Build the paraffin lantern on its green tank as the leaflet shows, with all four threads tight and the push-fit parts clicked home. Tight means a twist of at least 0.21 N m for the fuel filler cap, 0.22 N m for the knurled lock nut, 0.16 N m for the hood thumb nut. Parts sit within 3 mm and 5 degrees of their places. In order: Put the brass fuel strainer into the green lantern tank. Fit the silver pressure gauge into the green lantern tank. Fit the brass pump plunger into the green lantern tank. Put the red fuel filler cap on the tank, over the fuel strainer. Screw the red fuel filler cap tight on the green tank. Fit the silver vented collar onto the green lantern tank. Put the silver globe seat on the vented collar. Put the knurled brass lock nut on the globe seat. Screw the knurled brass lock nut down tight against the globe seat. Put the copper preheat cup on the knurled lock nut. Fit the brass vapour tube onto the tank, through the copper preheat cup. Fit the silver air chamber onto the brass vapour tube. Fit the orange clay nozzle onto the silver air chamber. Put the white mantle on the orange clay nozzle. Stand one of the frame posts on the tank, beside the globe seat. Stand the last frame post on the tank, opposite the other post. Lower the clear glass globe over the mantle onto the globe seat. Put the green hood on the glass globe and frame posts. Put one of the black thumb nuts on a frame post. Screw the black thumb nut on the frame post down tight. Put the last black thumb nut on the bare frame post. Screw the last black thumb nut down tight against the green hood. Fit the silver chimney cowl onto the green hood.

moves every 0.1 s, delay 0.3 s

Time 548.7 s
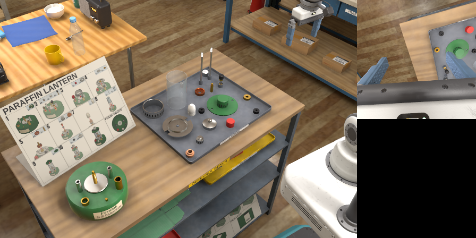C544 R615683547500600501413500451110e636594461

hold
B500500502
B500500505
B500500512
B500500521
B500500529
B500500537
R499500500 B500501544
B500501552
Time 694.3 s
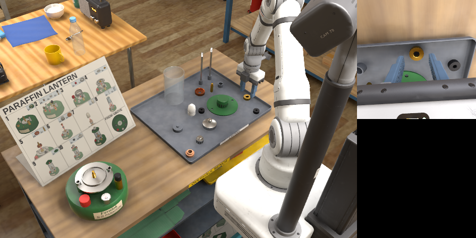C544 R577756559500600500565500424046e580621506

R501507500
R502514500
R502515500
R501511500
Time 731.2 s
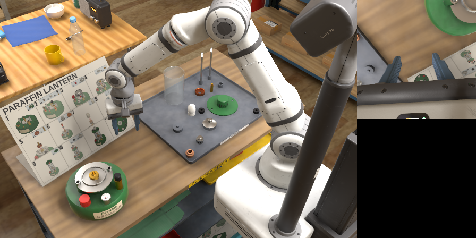C544 R463721475499600499405499470058e534607452

R532498547500495499500
R531499546501495499500
R531499546501495500500
R531498546500495500500
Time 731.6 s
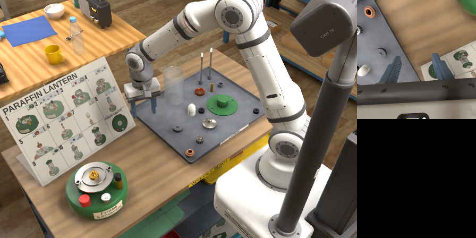C544 R478721497500600499407499462058e541605459

R531498546500495500500
R531499546501495499500
R531499546501495499500
R531499547500495500500
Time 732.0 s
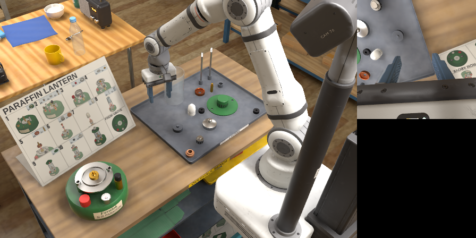C544 R491720516499600499410499456058e547605467

R531499547500495500500
R531498547501495500500
R531498546501495500500
R531499546501495500500
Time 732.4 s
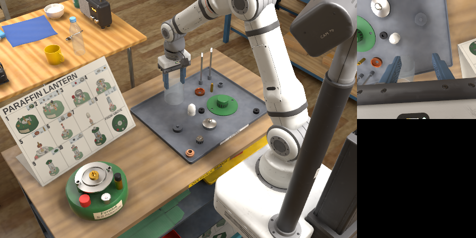C544 R503720534500600499414499450058e551606476

R531501546500494499500
R530507545500494499500
R528516542500494500500
R523530534501496500500
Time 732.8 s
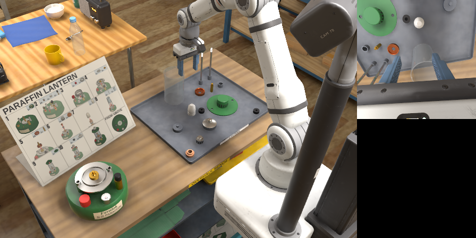C544 R518720555500600499419500442058e555610485

R517542525
R509551513
R504553505
R501548500
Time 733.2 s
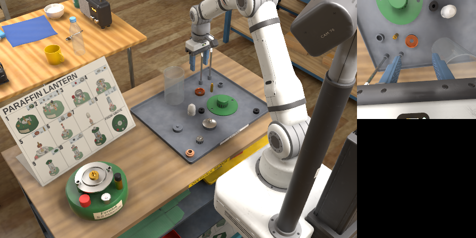C544 R527734568500600499421500438058e557619498

R500539500
R500528500
R500519500
R500509499
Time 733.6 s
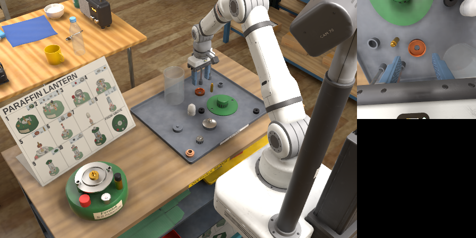C544 R527753569500600500421500438058e554629507

hold
hold
R500500500
R500502500
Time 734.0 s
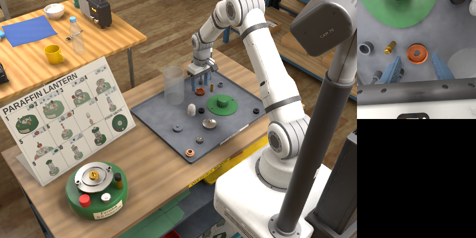C544 R527756569500600500421500438058e553631509

R500508499
R500514498
R500515499
R500512500
hold
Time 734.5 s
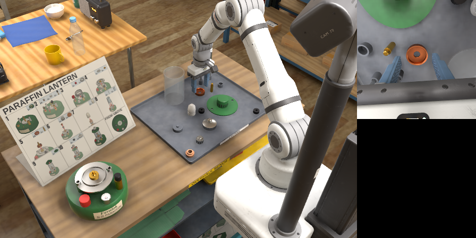C544 R527760569500600500421500438058e552633510

R500502499
hold
R500500500500500500460
R500500500500500500460
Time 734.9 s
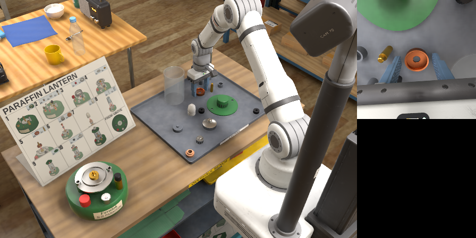C544 R527763569500600500421500438058e552635511

R501500500500500500460
R500499500500500500460
R500499500500500500460
R500500500500500500490
R500500500500500500490
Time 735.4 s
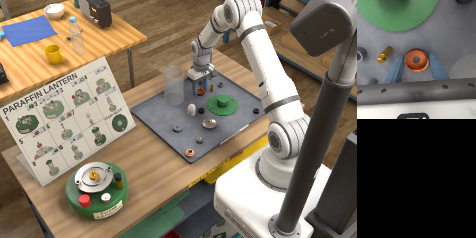C544 R527762569500600500421500438043e552635511

R500500500500500500490
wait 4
R500489500
R500478500
R501466500
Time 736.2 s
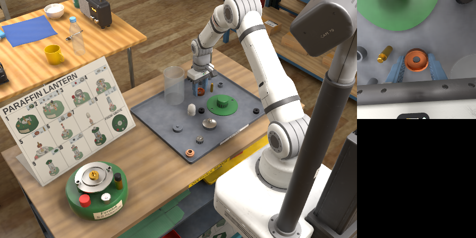C544 R527763569500600500421500438043e552635511

R501458499
R500450499
R498447498
R495447493
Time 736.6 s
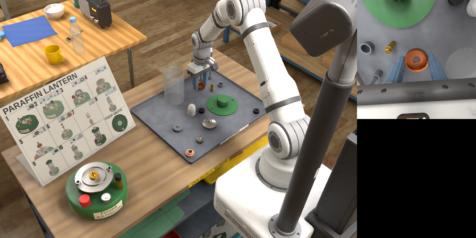C544 R527750569500600500421500438043e554628506

R490450486
R482460474
R476472464
R472485458
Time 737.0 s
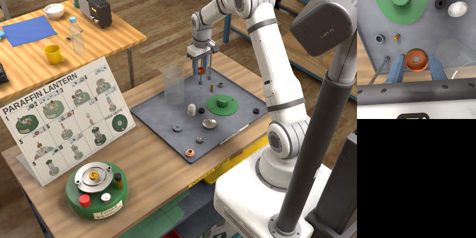C544 R524726565500600500421500438043e557617495

R470494455
R469500454499501500500
R469501454
R469501454
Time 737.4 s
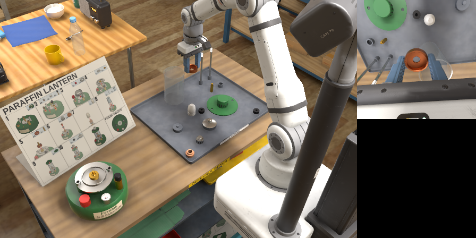C544 R514720549500600500421501438043e554609483

R470501454
R470501454
R469501454
R469501455
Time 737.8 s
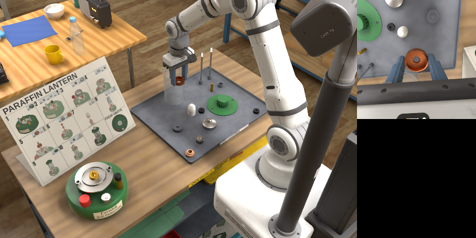C544 R499721527501600500421500439043e550606474

R469501455500501500500
R470501454
R470501454
R469501454
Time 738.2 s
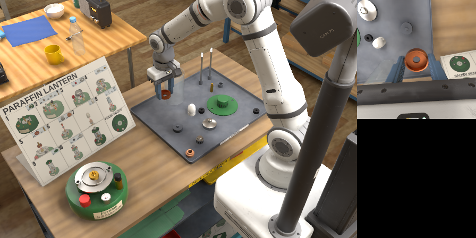C544 R487721511501600500420501440043e545605466

R469502455
R469502454
R469501454
R469500454
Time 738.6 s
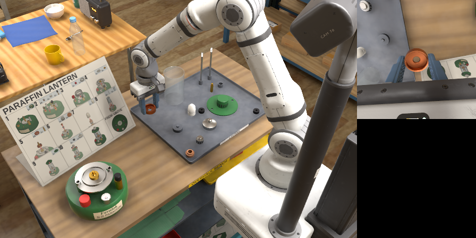C544 R474722491501600500420501440043e539606458

R469501455500501501500
R469501455
R469501455
R470502454
